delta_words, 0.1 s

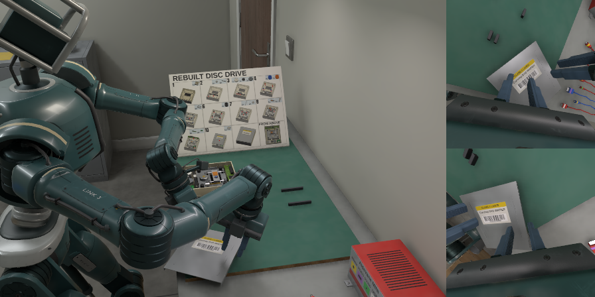R 1 703 807, -25 97 8, 91 26 -32, 30. L -78 693 886, 42 90 -13, 32 -28 -91, 30. Base. Camera 762, -2 47 88, 100 3 0

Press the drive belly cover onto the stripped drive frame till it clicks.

R right 1 down 3 away 2 tipaway 1 cw 2 tipleft 1 L left 11 near 6 tipnear 2 ccw 9 tipleft 4 B500500500
